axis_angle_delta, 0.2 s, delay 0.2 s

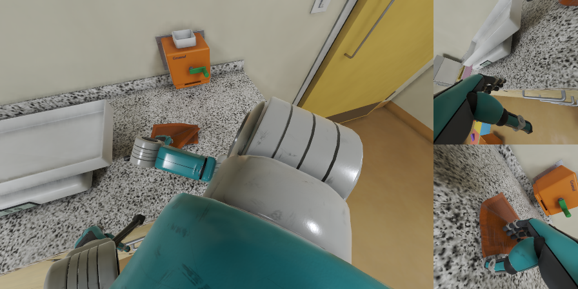R 332 -228 29, 2 -4 -100, 50 -87 5, 49, tips 9 1 82, 14 60 83, 3 60 83, -9 60 81, -18 59 72. L 254 19 100, 0 0 -100, -100 0 0, 63, tips 10 8 81, 14 -69 82, 3 -70 83, -8 -70 80, -19 -69 68. Camera 55 -64 477, 24 -49 -84, -90 -44 0

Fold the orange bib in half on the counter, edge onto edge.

right position: -0.1 0.1 -1.6; gripper: 4.8; thumb: 0.1 0.1 0.0; index: 0.0 0.0 0.0; middle: -0.1 0.0 0.1; ring: 0.0 0.0 0.0; little: 0.0 0.2 -0.1
left position: 0.0 0.0 0.0; rotation: -0.56 -0.83 0.02 0.1
